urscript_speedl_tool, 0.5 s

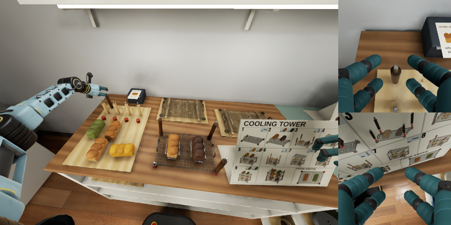R 509 348 164, 6 99 16, 95 0 -31, 27, tips 19 -22 131, 19 21 131, -19 21 131, -19 -21 131. L -436 419 623, 7 68 73, 99 0 -10, 33, tips 19 24 131, 19 -25 132, -19 -24 131, -19 24 131. Base. Head 6 44. Camera 1430, 0 70 72, 100 0 0

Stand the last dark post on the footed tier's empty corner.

speedl(in_tool([0.000, 0.000, 0.000, 0.00, 0.00, 0.00]), a=5) # right
rq_move(195) # right
set_thumb([0.000, 0.000, 0.000]) # right
set_index([0.000, 0.000, 0.000]) # right
set_middle([0.000, 0.000, 0.000]) # right
set_ring([0.000, 0.000, 0.000]) # right
speedl(in_tool([-0.076, 0.003, 0.072, 0.00, 0.00, 0.00]), a=5) # left
rq_move(180) # left
set_thumb([0.000, 0.000, 0.000]) # left
set_index([0.000, 0.000, 0.000]) # left
set_middle([0.000, 0.000, 0.000]) # left
set_ring([0.000, 0.000, 0.000]) # left
set_base([0.000, 0.000, 0.000])
set_head([0.00, 0.00])
